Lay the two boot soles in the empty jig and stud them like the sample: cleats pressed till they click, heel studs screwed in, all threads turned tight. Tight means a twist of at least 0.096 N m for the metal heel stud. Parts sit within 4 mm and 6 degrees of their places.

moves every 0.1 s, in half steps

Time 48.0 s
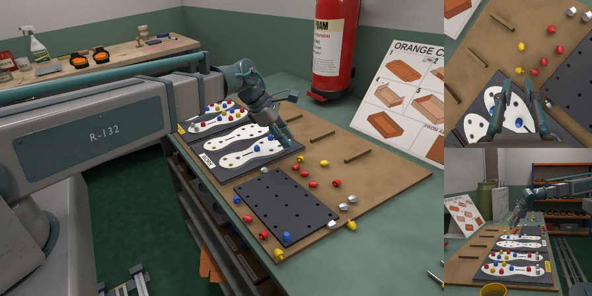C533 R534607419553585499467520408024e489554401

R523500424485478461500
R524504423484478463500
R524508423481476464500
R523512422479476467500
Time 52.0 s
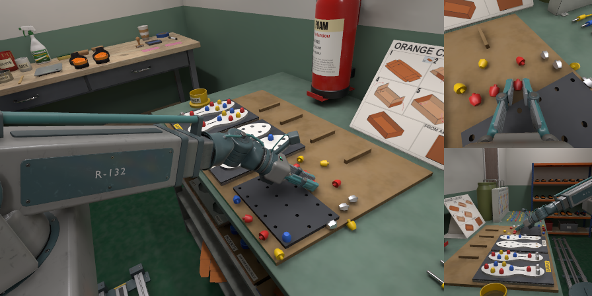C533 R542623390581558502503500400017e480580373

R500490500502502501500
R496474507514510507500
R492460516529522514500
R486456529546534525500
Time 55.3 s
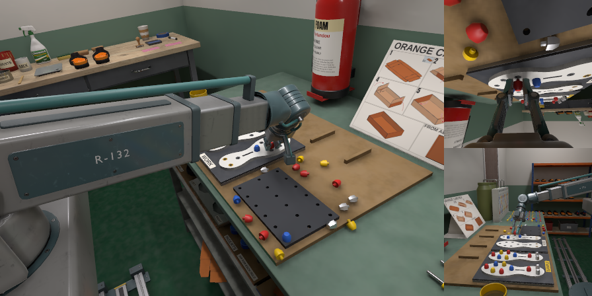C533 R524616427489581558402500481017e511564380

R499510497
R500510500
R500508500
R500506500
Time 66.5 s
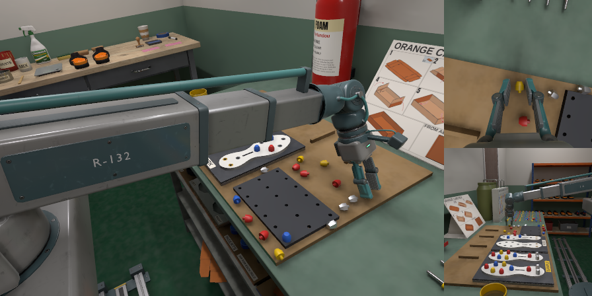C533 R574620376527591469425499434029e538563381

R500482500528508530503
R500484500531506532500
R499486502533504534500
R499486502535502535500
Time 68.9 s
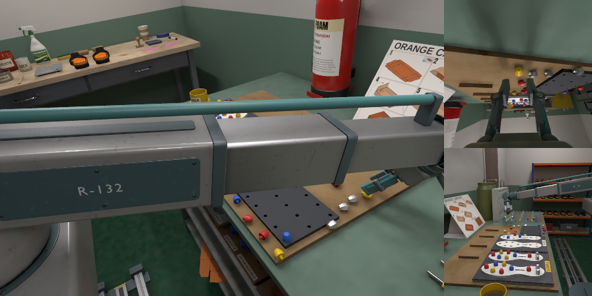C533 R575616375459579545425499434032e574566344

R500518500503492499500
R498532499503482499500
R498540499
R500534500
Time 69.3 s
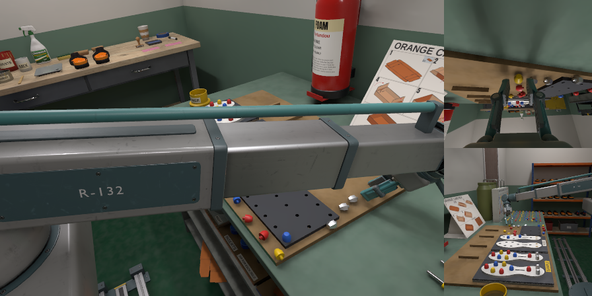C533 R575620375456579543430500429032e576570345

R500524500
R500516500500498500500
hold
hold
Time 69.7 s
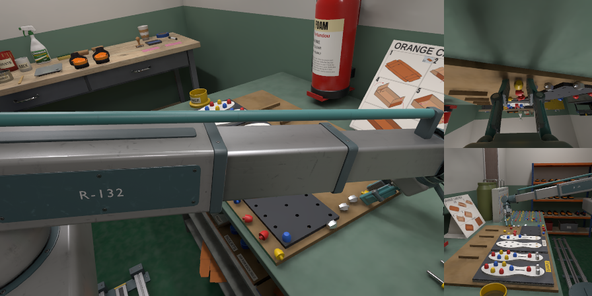C533 R575623375455579543431500427032e577573345

hold
R500502500500500500468
hold
hold
hold
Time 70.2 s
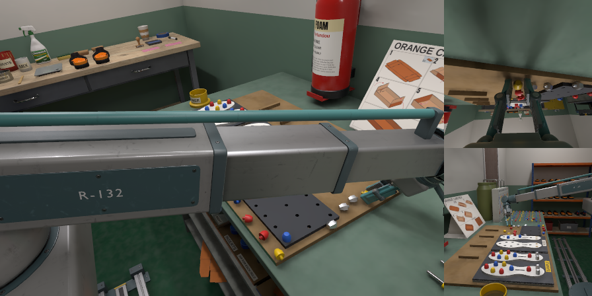C533 R575623375455579543431500427018e577573345

hold
hold
hold
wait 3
R501496503
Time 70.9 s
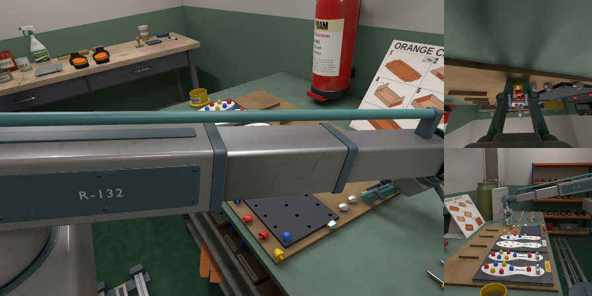C533 R575623375455578543431500427017e577573345

R499490504499504502500
R490474515492516509500
R479462529482532520500
R464460548468552534500
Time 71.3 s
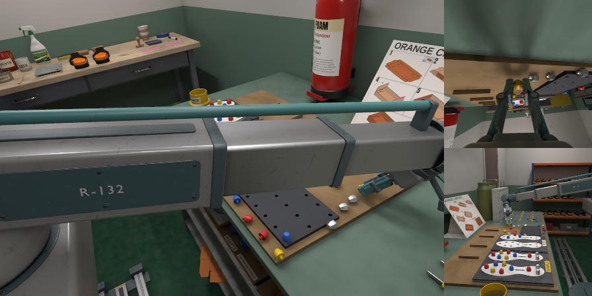C533 R573619378455578543424491436017e575570347

R453466565458568546500
R446474575449576555500
R444480578445580559500
R444486578442580560500
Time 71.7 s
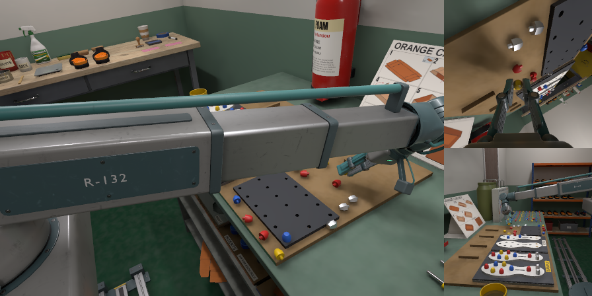C533 R564614391449576541414452483017e570567358

R444488578440578559500
R444490578437576559500
R444492578434574557500
R444496578431572558500
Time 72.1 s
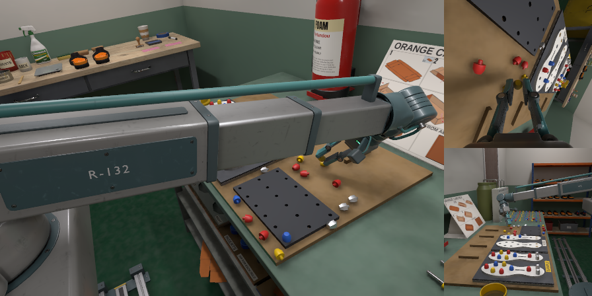C533 R554613404441572538440430540017e566567371

R444496578430570557500
R445498577426570555500
R445498577426568552500
R445500577422566550500
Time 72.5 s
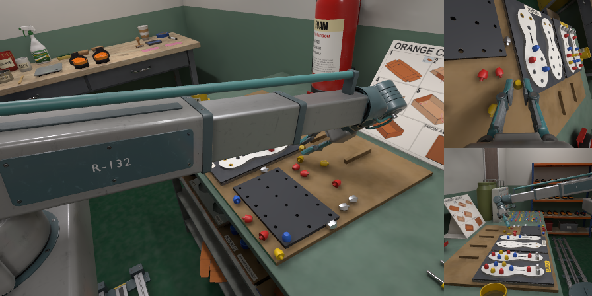C533 R545612417434567533487446583017e561569385

R447502578421564548500
R449506574420562546500
R451508568425554542500
R459508555447536530500
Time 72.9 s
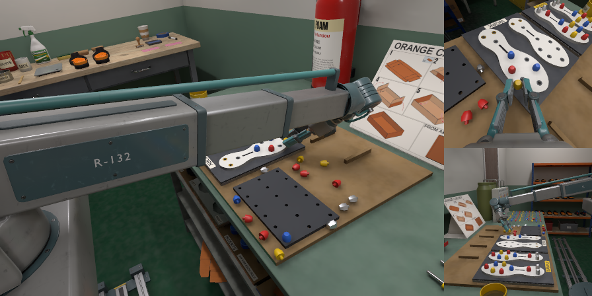C533 R536613430427563527528490596017e557572399

R472510539470518516500
R486508522
hold
hold
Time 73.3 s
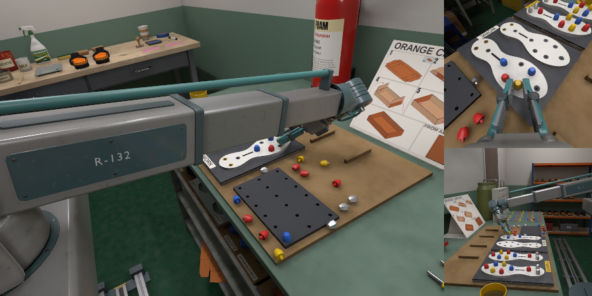C533 R533614434425561526532500595017e556574405

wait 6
R498506499
R498510499
R498514499
R500512500
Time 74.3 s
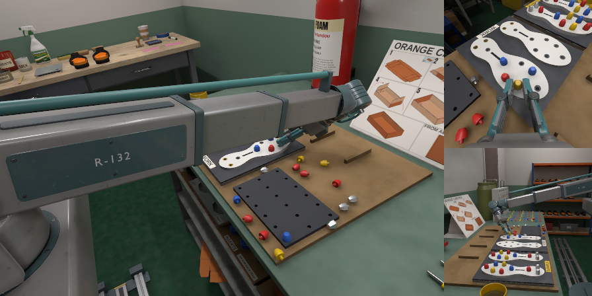C533 R533616434425561526532500595017e555575405

R500510500
R500508500
R500506500
R500504500
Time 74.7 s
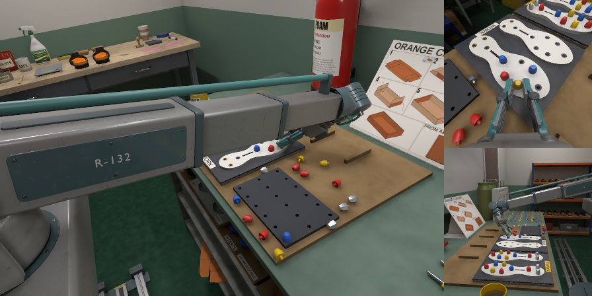C533 R533617434425561526532500595017e555577405

hold
hold
R500502500500500500510
R500502500500500500509
hold
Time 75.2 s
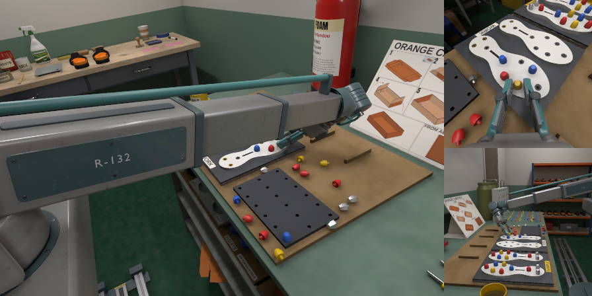C533 R533617434425561526532500595021e556577405

hold
hold
hold
R500498500498500492500
R498488499493500478500
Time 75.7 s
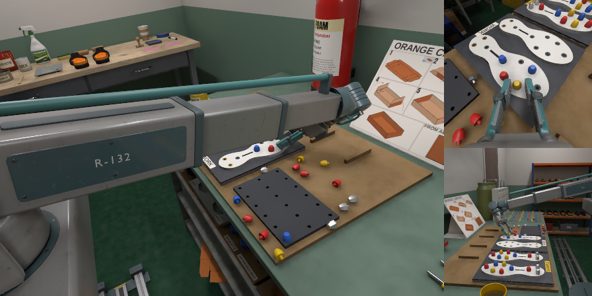C533 R533617434427563525533500595027e555576405

R497480501489500466500
R496474499487500461500
R497474501487500458500
R497474501486500460500
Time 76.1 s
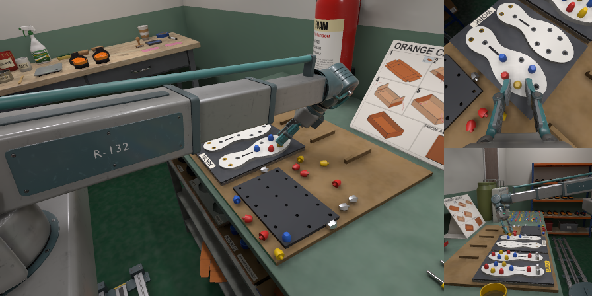C533 R532613434443580520532499595027e547565407

R496480502486500460474
R494488501486500460500
R494496501487500458500
R497500501487500458500
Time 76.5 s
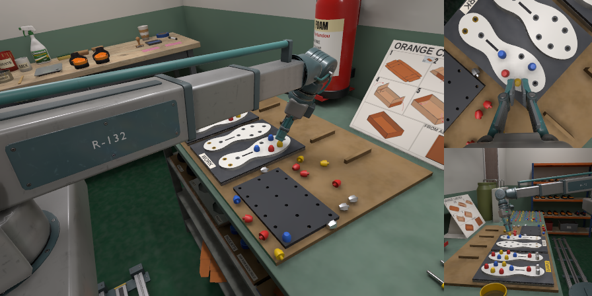C533 R532611434464593513532500595006e535556410

R496504502487500458500
R496504502486500460500
R494504501486500460500
R494502501486500460500
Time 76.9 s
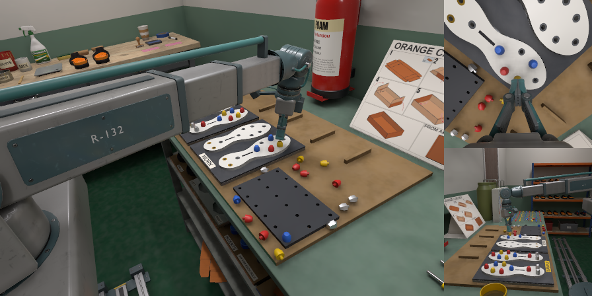C533 R531612434485599505532500595000e522553414

R496506502489500466500
R497510501493500478500
R500516500
R500518500
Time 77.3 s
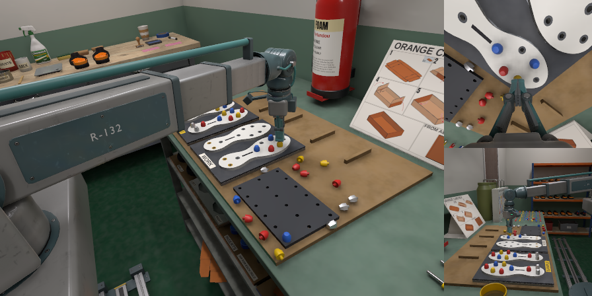C533 R531614434500600500532500595000e514553416

R500518500
R500520500
R500526500
R500532500
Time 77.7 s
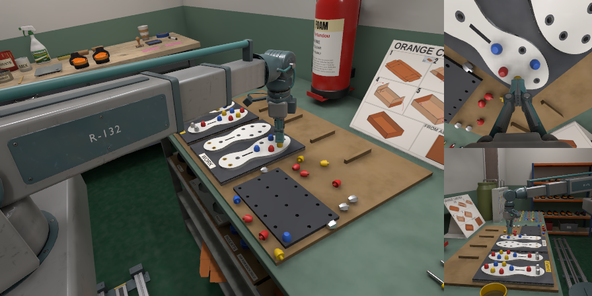C533 R531614434500600500532500595000e514555416

R499532502
hold
hold
hold
R500514500
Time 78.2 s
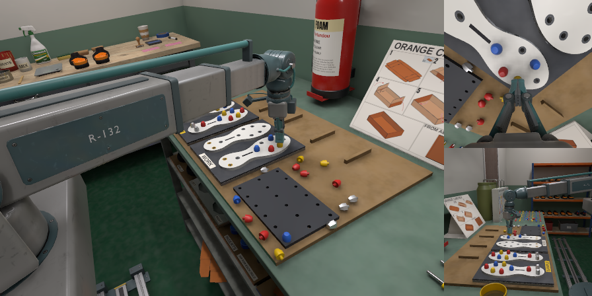C533 R531614434501600500532500595000e514555416

R501496498501500503526
R505482484502500504500
R511472464503500507500
R504470431503500514500
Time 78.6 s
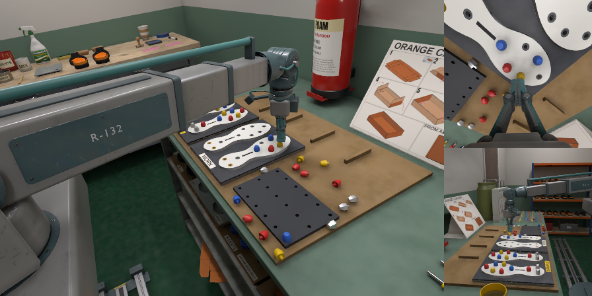C533 R532611431498600501532500595000e515553413

R493478405502496523500
R476490387500494529500
R463496381501492532500
R452500383501492534500
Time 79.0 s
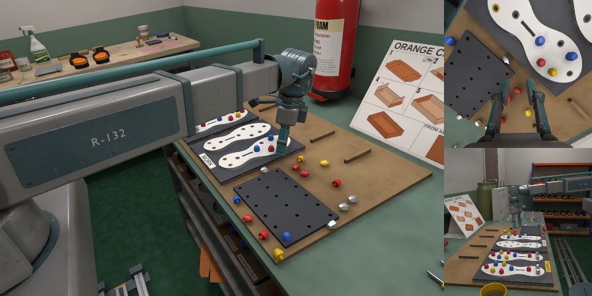C533 R528609412482598502529504596032e519551397

R447502387505490537500
R443504389508490536500
R441504390509490537500
R437508392509492537500
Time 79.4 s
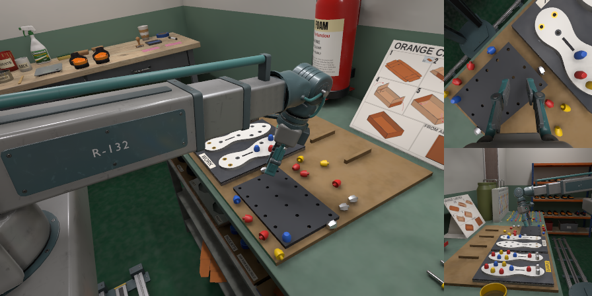C533 R518610392461592504522505597032e519554378

R436508394511492538500
R434510397513494539500
R434512400515496539500
R440516413515498536500
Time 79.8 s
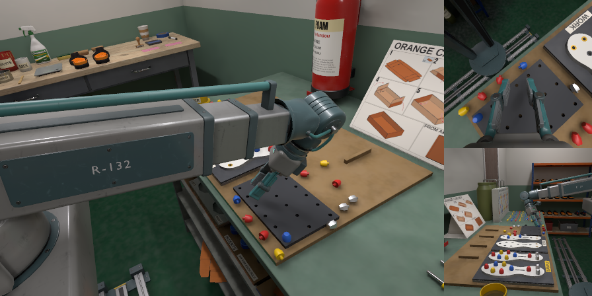C533 R506612375441580510518501598032e518560360

R448518426513498532500
R462518449506500523500
R476518468
R489512483498502506500
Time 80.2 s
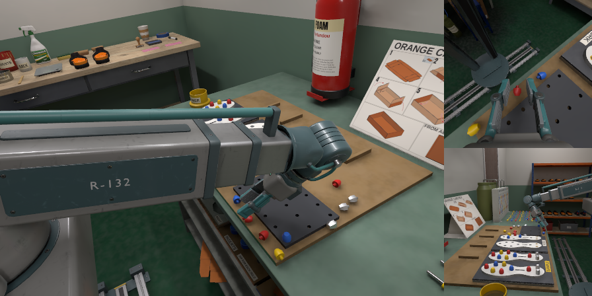C533 R500615366431571514519499598032e517567349

hold
hold
R500502500
hold
hold
R500500500
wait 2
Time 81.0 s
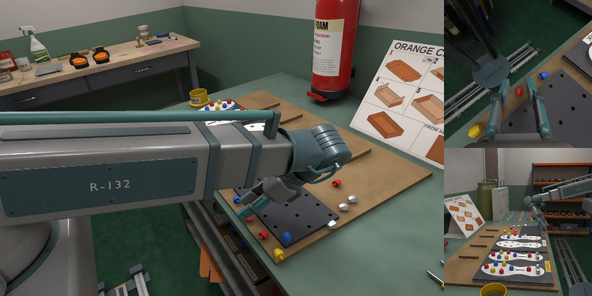C533 R500615365431571514519500598032e517568349

R500516500500502500500
R501530503500506500500
R501536503
R502532501
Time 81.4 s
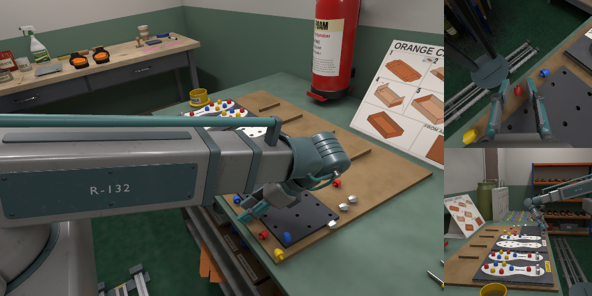C533 R500620366431571515521500598032e517572348

R500524500
R500516500
R500508500
hold
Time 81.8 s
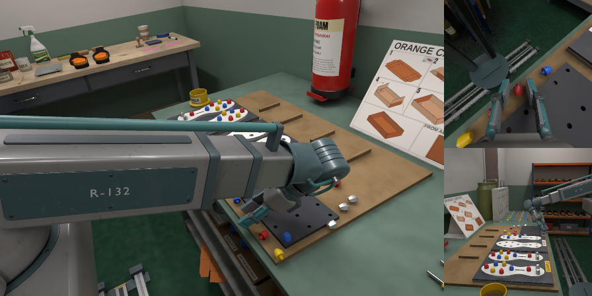C533 R500623366431571515522500598032e517574348

hold
R500500500500500500468
hold
hold
hold
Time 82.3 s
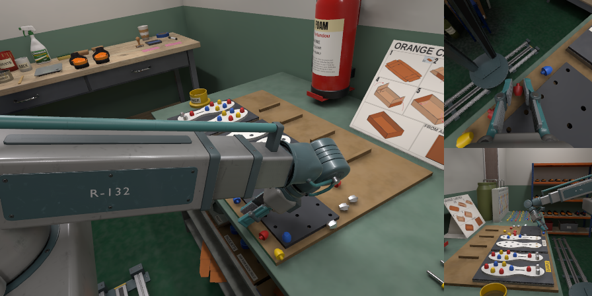C533 R500623366431571515522500598018e517574348

hold
hold
hold
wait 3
R500494500
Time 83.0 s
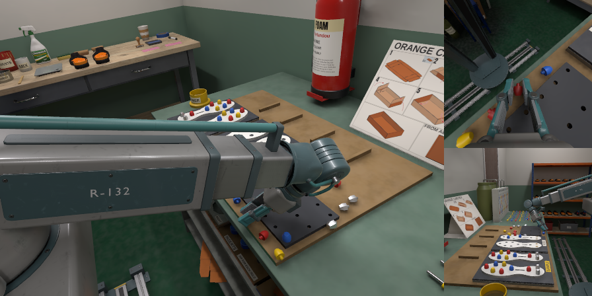C533 R500623366431571515522500598017e517574348

R502488501501502498500
R514474507501504496500
R532464516503508492500
R560464532504514491500
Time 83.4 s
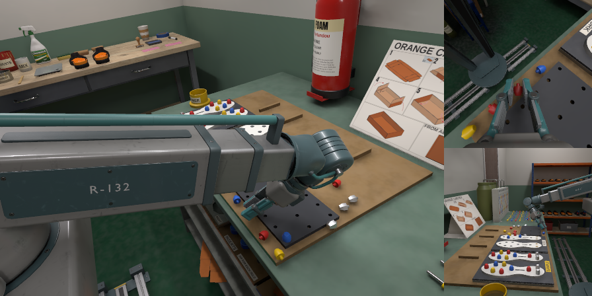C533 R503618367434573518524498597017e518571348

R586468547503520492500
R604478556503522495500
R611486561502524497500
R611494561503524499500
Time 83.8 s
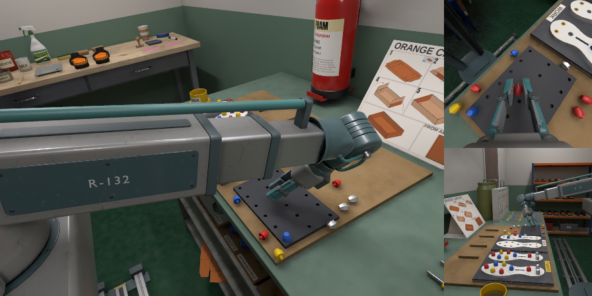C533 R518615375438574526535496594017e530566352

R610500562502524501500
R610508562501524503500
R607516560499524504500
R595524552500522507500
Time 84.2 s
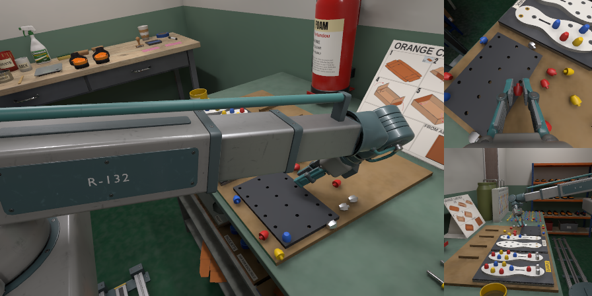C533 R539616387442573536549497587017e547568358

R580532543500518507500
R552532529498512506500
R530530517499506504500
R512522508
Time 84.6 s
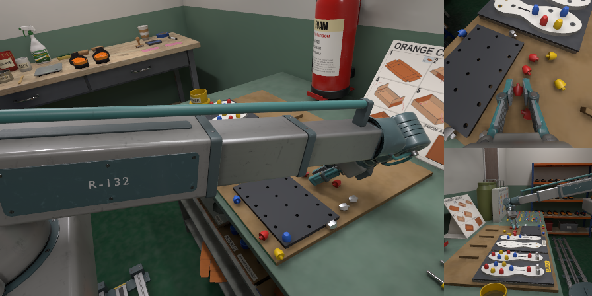C533 R548621392442571539555499583017e558574361

R505516503
hold
R500504500500500500512
hold
